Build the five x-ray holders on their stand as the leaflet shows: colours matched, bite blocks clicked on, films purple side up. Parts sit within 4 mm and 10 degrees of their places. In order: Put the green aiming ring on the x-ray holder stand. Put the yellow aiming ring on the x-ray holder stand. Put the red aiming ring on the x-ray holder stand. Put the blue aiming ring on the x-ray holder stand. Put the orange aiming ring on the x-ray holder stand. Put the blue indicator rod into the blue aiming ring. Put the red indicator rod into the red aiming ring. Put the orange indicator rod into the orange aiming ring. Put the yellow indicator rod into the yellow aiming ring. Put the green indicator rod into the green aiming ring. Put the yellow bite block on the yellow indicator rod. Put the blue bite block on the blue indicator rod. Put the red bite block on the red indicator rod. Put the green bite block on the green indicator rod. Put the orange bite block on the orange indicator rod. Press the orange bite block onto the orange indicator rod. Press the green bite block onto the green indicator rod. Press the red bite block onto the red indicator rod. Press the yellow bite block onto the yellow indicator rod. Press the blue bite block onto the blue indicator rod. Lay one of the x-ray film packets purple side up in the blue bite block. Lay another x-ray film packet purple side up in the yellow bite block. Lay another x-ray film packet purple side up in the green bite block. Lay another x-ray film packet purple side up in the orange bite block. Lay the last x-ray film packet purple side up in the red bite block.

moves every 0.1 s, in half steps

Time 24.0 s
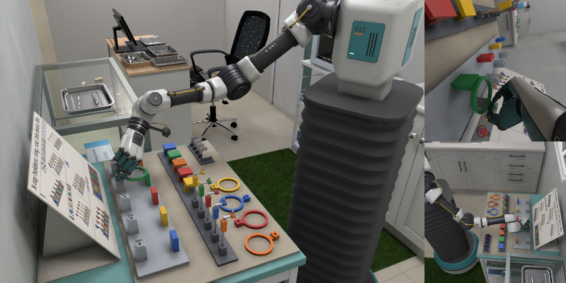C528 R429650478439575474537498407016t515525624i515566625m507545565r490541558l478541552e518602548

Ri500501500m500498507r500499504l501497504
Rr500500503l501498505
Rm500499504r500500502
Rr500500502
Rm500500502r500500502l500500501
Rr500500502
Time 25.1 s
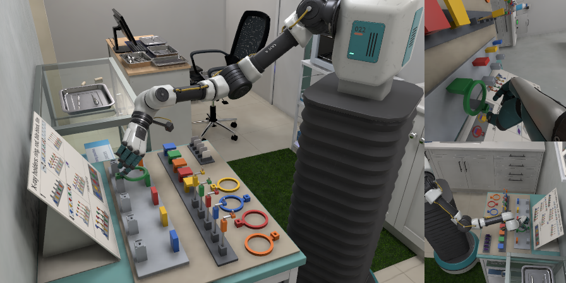C528 R434645478439575474537499407016t515525624i515569625m507543574r490540566l478539559e519604553

R595496510
R608500509
R614506506
R613506505
R612508507498498499500
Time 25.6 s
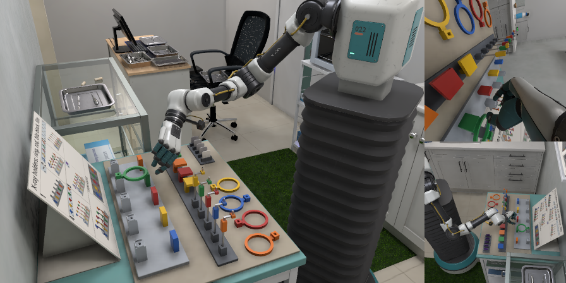C528 R458645479439575474537499407016t515525624i515569625m507543574r490540566l478539559e532611573

R611510508
R611516511
R609522515
R610528517
R606532520
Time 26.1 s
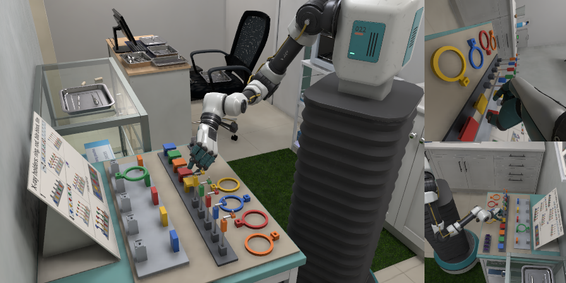C528 R488649481439575473538498408016t515525624i515569625m507543574r490540566l478539559e549617583

R598536522499498502500
R589536521
R565530517
R544522513
R520512510
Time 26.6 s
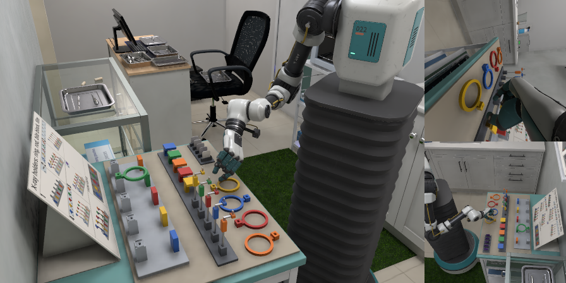C528 R505655484438574473539498408016t515525624i515569625m507543574r490540566l478539559e570622585

hold
hold
hold
hold
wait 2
R493514503
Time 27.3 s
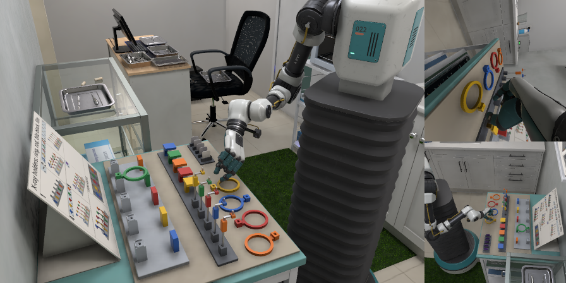C528 R506655484439574473539498408016t515525624i515569625m507543574r490540566l478539559e571622585

R487524499499500502500
R482534498
R482536498498502503500
R486536500
R490530501
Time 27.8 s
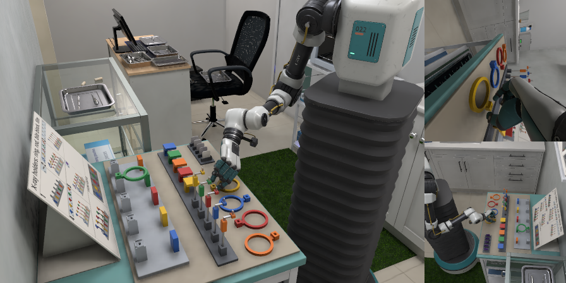C528 R503663483437573473538498408016t515525624i515569625m507543574r490540566l478539559e572624582

R493518503
hold
hold
Rt500504500i500495500
hold
Rt500504500i500495500
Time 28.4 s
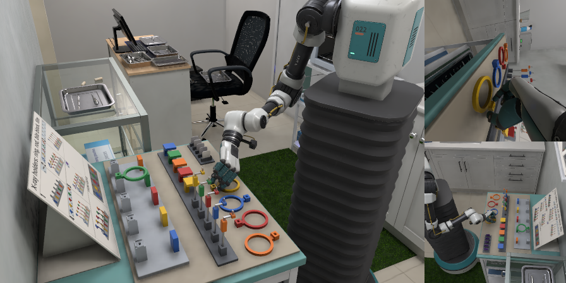C528 R502664483437573472538498408012t515528624i515565625m507543574r490540566l478539559e572624581

Rt500503500i500495500
Rt500503500i500495500
Rt500503500i501494500
Rt500501501i500499500
Rt500504499i501494498
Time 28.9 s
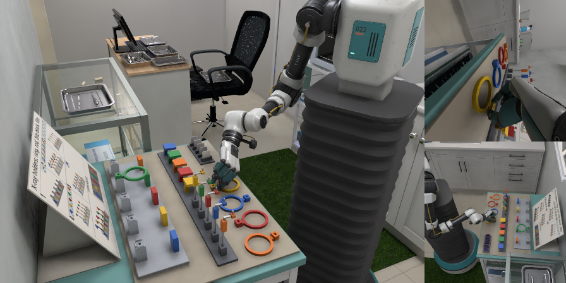C528 R502664483437573472538498408007t515530625i516561626m507543574r490540566l478539559e572624581

Rt501510497i502489496m500500497r500500497l501501498
Rt501514495i502486495
Rm500500497r500500497l501501497
Rt501514496i502486496m500500497r500500497
Ri502486495m500500497l500500498
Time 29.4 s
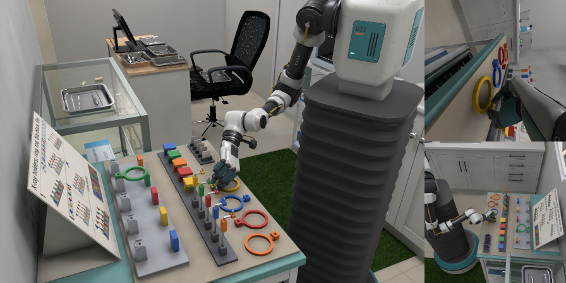C528 R502664483437573473538498408005t515531624i516559625m507543570r490540562l479540556e572624581

Rm500500497r500500497l500500498
R500500504
R501492506m500500497r500501497l500501498
R506480506
R511468509m500500497r500501498l500501498
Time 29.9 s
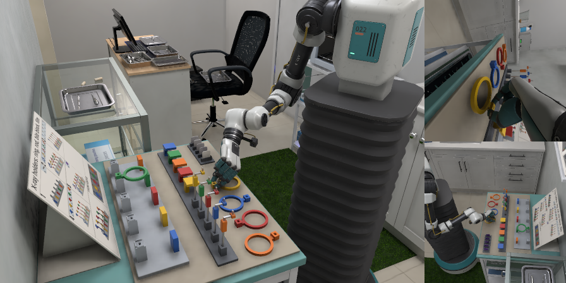C528 R503662483437573472538498408005t515531624i516559625m507544565r490541558l478541553e572624582

R512460510
R510464511
R506472509m500501499r499501499l500500499
R502486508
hold
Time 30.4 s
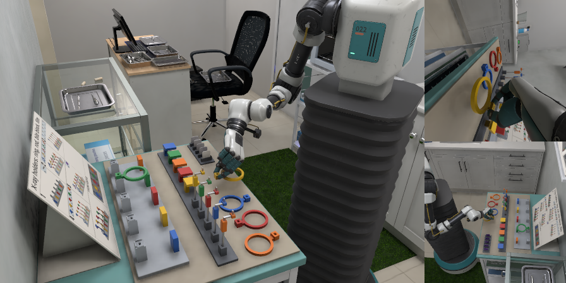C528 R505654484437573473538498408006t515531624i516559625m507545563r490542556l478542551e571623585

Rr500502499
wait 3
R489492502500506500500
R476482501499512497500
R456468498500522496500
R444460498500530496500
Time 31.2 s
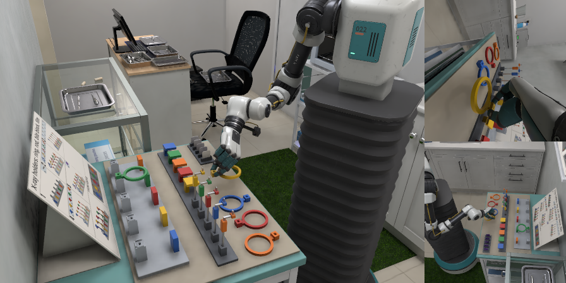C528 R502651484437574477531497405006t515531624i516559625m507545563r490543556l478542551e569623583

R437452495500534496500
R440454498500534496500
R451462500501528498500
R466476502501520498500t502515496i502487496
R481488504
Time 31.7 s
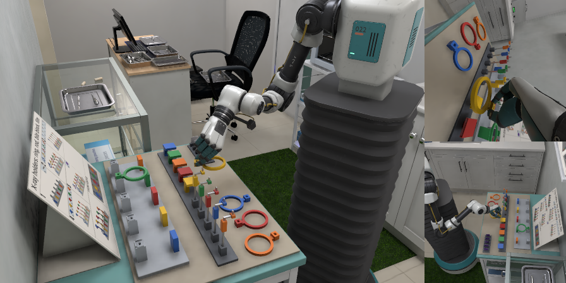C528 R490641482436576493508497400006t515531624i516559625m507545563r490543556l478542551e562626573

hold
hold
hold
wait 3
R496504507
hold
